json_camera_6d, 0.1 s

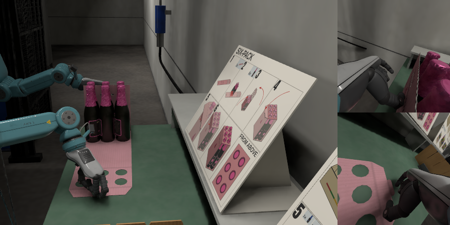R -218 232 940, -7 92 38, 72 31 -61, 29, tips 16 16 107, 16 77 108, 6 43 74. L -259 -53 1392, 61 75 -26, -62 25 -74, 42, tips 15 -8 118, 15 -87 121, 6 -43 74. Base. Camera 540, 2 -94 -33
{"right": {"position": [-0.218, 0.232, 0.940], "rotation": [0.685, -0.230, 0.691, 0.725, 0.312, -0.614], "gripper": 0.029, "thumb": [0.016, 0.016, 0.107], "index": [0.016, 0.077, 0.108], "middle": [0.006, 0.043, 0.074]}, "left": {"position": [-0.259, -0.053, 1.392], "rotation": [0.492, -0.614, -0.618, -0.625, 0.246, -0.741], "gripper": 0.042, "thumb": [0.015, -0.008, 0.118], "index": [0.015, -0.087, 0.121], "middle": [0.006, -0.043, 0.074]}, "base": [0.000, 0.000, 0.000]}

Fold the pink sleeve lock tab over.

{"right": {"position": [-0.219, 0.240, 0.946], "rotation": [0.685, -0.230, 0.691, 0.724, 0.313, -0.615], "gripper": 0.029, "thumb": [0.016, 0.016, 0.107], "index": [0.016, 0.078, 0.108], "middle": [0.006, 0.044, 0.074]}, "left": {"position": [-0.258, -0.052, 1.392], "rotation": [0.493, -0.615, -0.616, -0.623, 0.245, -0.743], "gripper": 0.042, "thumb": [0.016, -0.008, 0.119], "index": [0.016, -0.087, 0.121], "middle": [0.007, -0.043, 0.075]}, "base": [0.000, 0.000, 0.000]}
